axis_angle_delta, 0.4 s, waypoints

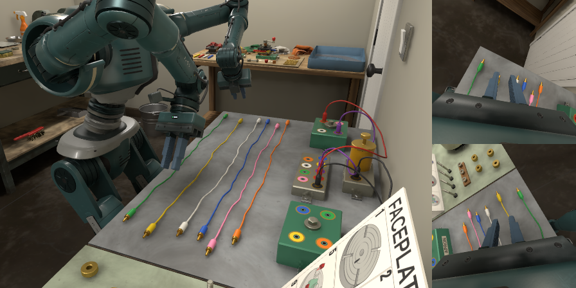R 315 -217 105, 1 -62 -78, -96 21 -17, 22. L 310 325 110, 0 64 -77, 97 19 15, 22. Base. Camera 657 -809 484, -33 84 -44, 93 36 0

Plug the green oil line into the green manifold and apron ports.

right position: -7.2 -5.6 -2.9; rotation: -0.67 0.53 0.52 20.9
left position: -6.7 0.1 -3.7; rotation: 0.71 0.52 -0.48 18.8
base: 0.0 0.0 0.0
